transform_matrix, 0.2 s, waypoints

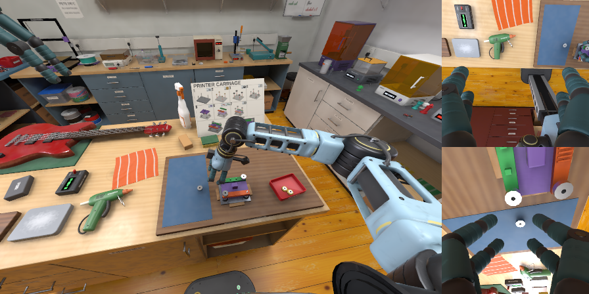R 454 -46 976, 6 29 -96, -98 20 0, 42, tips 18 -30 131, 19 29 131, -19 24 130, -19 -24 130. L 475 303 1352, 0 0 -100, 0 -100 0, 112, tips 19 66 131, 19 -66 131, -19 -66 131, -19 66 131. Base. Head -10 45. Camera 133 -14 1448, 69 -12 -71, -17 -98 0
right matrix: -0.187 -0.981 0.058 0.454 -0.938 0.196 0.285 -0.046 -0.291 -0.001 -0.957 0.976; gripper: 0.042; thumb: 0.018 -0.030 0.131; index: 0.019 0.029 0.131; middle: -0.019 0.024 0.130; ring: -0.019 -0.024 0.130
left matrix: 1.000 0.000 -0.001 0.475 0.000 -1.000 0.000 0.303 -0.001 0.000 -1.000 1.352; gripper: 0.112; thumb: 0.019 0.066 0.131; index: 0.019 -0.066 0.131; middle: -0.019 -0.066 0.131; ring: -0.019 0.066 0.131
base: 0.000 0.000 0.000
head: -0.174 0.787

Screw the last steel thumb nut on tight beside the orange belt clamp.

right matrix: 0.407 -0.905 -0.124 0.447 -0.866 -0.426 0.264 -0.003 -0.291 0.000 -0.957 0.977; gripper: 0.047; thumb: 0.019 -0.032 0.131; index: 0.019 0.032 0.131; middle: -0.019 0.031 0.131; ring: -0.019 -0.031 0.131
left matrix: 1.000 0.000 -0.001 0.476 0.000 -1.000 -0.001 0.303 -0.001 0.001 -1.000 1.351
